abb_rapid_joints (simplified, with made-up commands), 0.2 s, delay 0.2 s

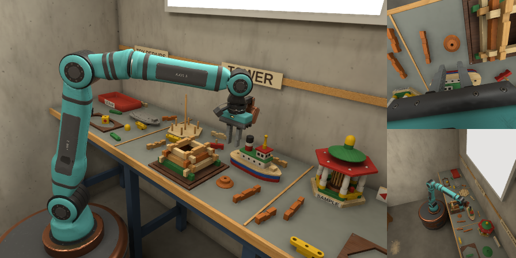R joints 27 8 89 0 84 -52, 662 -310 180, -1 1 -100, -42 91 1, 26. Base. Camera 155 -1129 636, 36 85 -40, 93 -38 4
MoveAbsJ [27.4,7.8,88.6,0.4,84.0,-52.2], v10, fine, tool0;
g_MoveTo 26.0;
Set_base [0.0,0.0,0.0];

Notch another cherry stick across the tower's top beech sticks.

MoveAbsJ [31.8,17.5,75.6,0.1,87.0,-57.1], v300, fine, tool0;
